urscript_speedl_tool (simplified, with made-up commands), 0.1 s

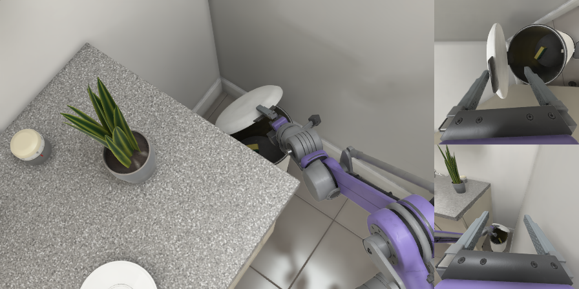R 394 565 407, -85 34 41, 43 0 90, 80. L 50 1138 498, -33 72 61, 45 69 -57, 80. Camera 1665, -8 93 35, 100 9 0

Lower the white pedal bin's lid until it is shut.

right: speedl(in_tool([0.000, 0.000, 0.000, 0.00, 0.00, 0.00]), a=5)
right: rq_move(0)
left: speedl(in_tool([-0.004, 0.170, 0.034, -0.14, -0.01, 0.00]), a=5)
left: rq_move(0)
